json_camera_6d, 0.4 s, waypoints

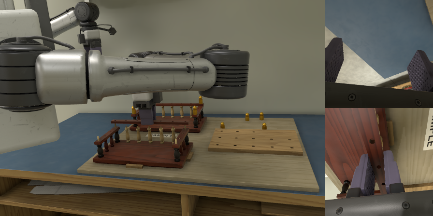R -43 36 910, 8 96 26, 29 -27 92, 17. L -277 -206 1170, 8 96 26, 46 20 -86, 94. Base. Camera 379, -8 -96 -26
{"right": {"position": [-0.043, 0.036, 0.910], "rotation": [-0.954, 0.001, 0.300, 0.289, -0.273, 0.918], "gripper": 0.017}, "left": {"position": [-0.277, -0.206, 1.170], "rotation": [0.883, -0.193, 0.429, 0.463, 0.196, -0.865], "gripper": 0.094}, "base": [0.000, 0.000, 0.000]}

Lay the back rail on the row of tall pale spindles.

{"right": {"position": [-0.043, 0.040, 0.912], "rotation": [-0.952, 0.000, 0.305, 0.294, -0.274, 0.916], "gripper": 0.000}, "left": {"position": [-0.277, -0.207, 1.171], "rotation": [0.883, -0.193, 0.429, 0.463, 0.196, -0.864], "gripper": 0.094}, "base": [0.000, 0.000, -0.001]}
